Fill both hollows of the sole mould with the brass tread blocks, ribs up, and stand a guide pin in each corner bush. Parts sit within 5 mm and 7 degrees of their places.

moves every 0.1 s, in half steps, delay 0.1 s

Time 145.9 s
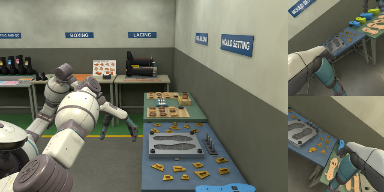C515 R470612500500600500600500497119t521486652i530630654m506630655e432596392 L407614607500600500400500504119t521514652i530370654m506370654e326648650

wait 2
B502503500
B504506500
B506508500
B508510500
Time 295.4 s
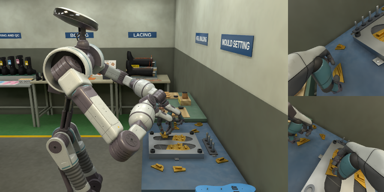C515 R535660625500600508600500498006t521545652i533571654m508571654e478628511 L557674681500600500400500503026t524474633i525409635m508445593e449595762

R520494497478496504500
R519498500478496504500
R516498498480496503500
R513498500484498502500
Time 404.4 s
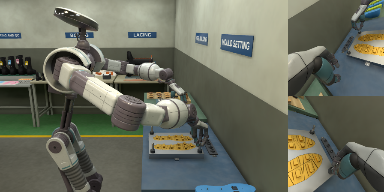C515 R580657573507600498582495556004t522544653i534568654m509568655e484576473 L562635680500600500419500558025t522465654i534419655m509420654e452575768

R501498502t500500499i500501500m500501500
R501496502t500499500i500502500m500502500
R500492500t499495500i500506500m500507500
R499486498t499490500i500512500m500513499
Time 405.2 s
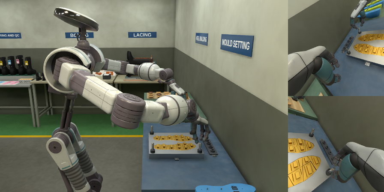C515 R580646572507600498582495557027t521534653i534581654m509582654e482570469 L562635680500600500419500558025t522465654i534419655m509420654e452575768

R459434415501500504500m500499500e437452437
R450460395502500506500e421462433
R444482384503502508500
R445492386503500508500
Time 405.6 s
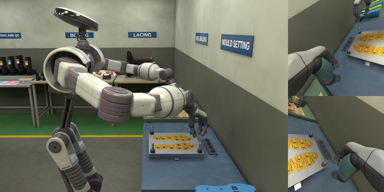C515 R571634554505600498583497556026t521535653i534581654m509581654e466562456 L562635680500600500419500558025t522465654i534419655m509420654e452575768

R449502397501500508500
R459502413
R473500442501500504500
R485500469
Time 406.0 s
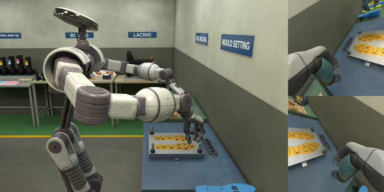C515 R561633533501600499583499556026t521535653i534581654m509581654e451559447 L562635680500600500419500558025t522465654i534419655m509420654e452575768

R496502489
hold
hold
hold
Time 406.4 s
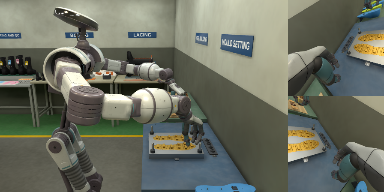C515 R560634531500600500583500556026t521535653i534581654m509581654e450559447 L562635680500600500419500558025t522465654i534419655m509420654e452575768

hold
hold
hold
R500500500
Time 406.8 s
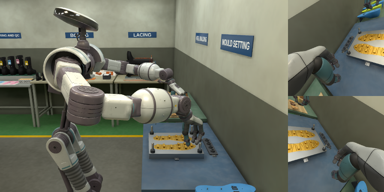C515 R560634531500600500583500556026t521535653i534581654m509581654e450559447 L562635680500600500419500558025t522465654i534419655m509420654e452575768

hold
hold
hold
hold
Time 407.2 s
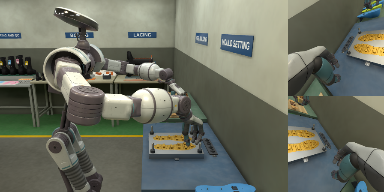C515 R560634531500600500583500556026t521535653i534581654m509581654e450559447 L562635680500600500419500558025t522465654i534419655m509420654e452575768

hold
hold
hold
hold
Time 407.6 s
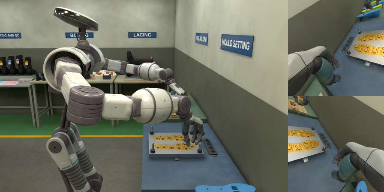C515 R560634531500600500583500556026t521535653i534581654m509581654e450559447 L562635680500600500419500558025t522465654i534419655m509420654e452575768

done
